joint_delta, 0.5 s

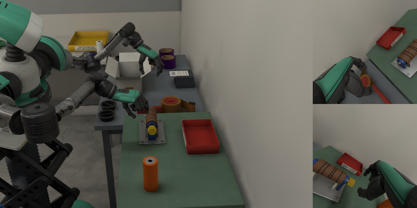R joints 103 29 -94 119 -146 79 -92, 515 32 164, 36 7 -93, 92 15 37, 25, tips 16 19 124, 16 74 125, 6 44 73, -10 40 65, -21 39 59. L joints 38 58 0 116 58 -97 22, 491 353 201, 0 0 -100, -100 0 0, 57, tips 15 -13 124, 24 -84 125, 6 -86 125, -10 -40 65, -22 -39 59. Torso joints 238. Camera 790 -1064 819, -17 86 -48, 98 18 -1

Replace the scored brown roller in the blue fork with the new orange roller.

R446473432481324458563504t499498500i499504500m500500500r500500501l500499501 L500500501501501499501509t500507500i500496500m500499501r500500501l500501500
